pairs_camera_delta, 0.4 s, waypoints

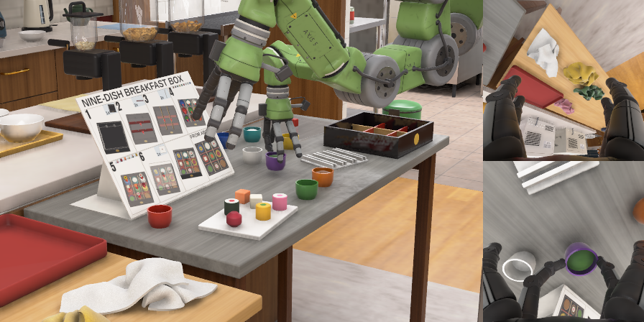R 98 -25 2176, 1 97 25, 32 23 -92, 126, tips 18 -96 133, 18 104 128, -18 62 148, -18 -3 143. L -45 -57 1329, -37 91 20, 18 28 -94, 126, tips 18 74 147, 18 -74 147, -18 -74 147, -18 74 147. Base. Camera 642, 0 -96 -28

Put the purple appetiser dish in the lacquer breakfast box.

R: position x=+30 y=-66 z=-2 rotation rx=+0.1 ry=+0.5 rz=+0.3 thumb thumb_x=+0 thumb_y=+0 thumb_z=+0 index index_x=+0 index_y=+0 index_z=+0 middle middle_x=+0 middle_y=-6 middle_z=+1 ring ring_x=+0 ring_y=+6 ring_z=-3 | L: position x=+0 y=+0 z=+0 | base forward=+0 left=+0 turn_left=+0.0
